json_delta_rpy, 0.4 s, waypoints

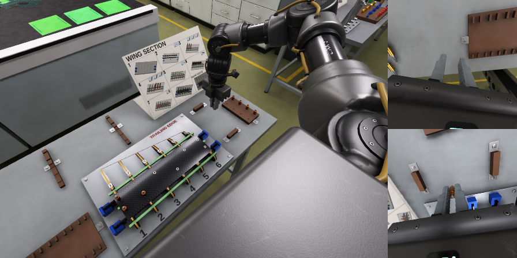R 499 -478 944, 0 -1 -100, -100 -6 0, 11. L 371 448 973, 0 0 -100, -29 -96 0, 26. Base. Camera 109 -47 1518, 48 -39 -79, -63 -78 0

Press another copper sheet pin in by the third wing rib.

{"right": {"position": {"x": -35.3, "y": 154.6, "z": 0.2}, "rotation": {"roll": 0.3, "pitch": 0.1, "yaw": 0.0}, "grip": 0.00}, "left": {"position": {"x": -0.2, "y": 0.4, "z": -0.1}}}
